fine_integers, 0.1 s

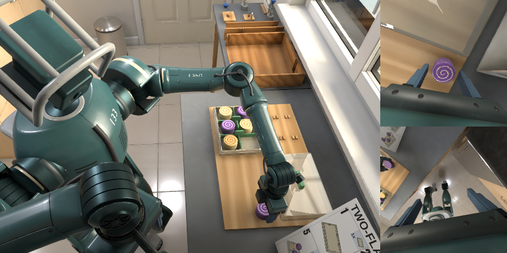R 379 -173 422, 0 0 -100, 0 -100 0, 110. L 540 210 46, 0 0 -100, 66 -75 0, 72. Base. Camera 541 -261 947, -33 55 -77, 86 52 0
37893,-17304,42228,-31408,1,-11,11000,53996,21031,4609,29401,11045,-51,7165,0,0,0

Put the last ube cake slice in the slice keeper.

37890,-17306,42228,-31408,1,-11,11000,53978,21020,4590,29390,11052,-49,4365,-3,0,1
